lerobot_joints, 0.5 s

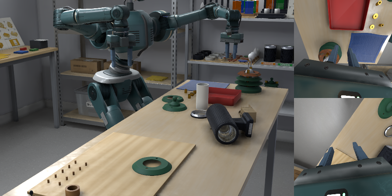R joints 134 67 -125 92 -74 95 -140, 442 -418 1005, 0 0 -100, 32 95 0, 60. L joints 115 50 -112 90 106 -87 137, 499 288 959, 0 -1 -100, -98 -18 0, 29. Torso joints 317. Base. Camera 1707 -1483 1311, -70 67 -27, 69 72 -1
{"right_j1.pos": 133.6, "right_j2.pos": 66.9, "right_j3.pos": -124.6, "right_j4.pos": 92.4, "right_j5.pos": -74.1, "right_j6.pos": 95.4, "right_j7.pos": -140.3, "right_grip.pos": 55, "left_j1.pos": 115.0, "left_j2.pos": 49.9, "left_j3.pos": -112.3, "left_j4.pos": 90.0, "left_j5.pos": 106.3, "left_j6.pos": -87.0, "left_j7.pos": 137.2, "left_grip.pos": 27, "t1.pos": 316.7, "forward.pos": 0.0, "left.pos": 0.0, "turn_left.pos": 0.0}

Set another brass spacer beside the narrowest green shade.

{"right_j1.pos": 133.5, "right_j2.pos": 67.0, "right_j3.pos": -124.7, "right_j4.pos": 92.5, "right_j5.pos": -74.2, "right_j6.pos": 95.3, "right_j7.pos": -140.3, "right_grip.pos": 55, "left_j1.pos": 110.9, "left_j2.pos": 50.5, "left_j3.pos": -114.0, "left_j4.pos": 70.1, "left_j5.pos": 105.2, "left_j6.pos": -87.1, "left_j7.pos": 128.4, "left_grip.pos": 27, "t1.pos": 317.7, "forward.pos": 0.1, "left.pos": 0.0, "turn_left.pos": 0.0}
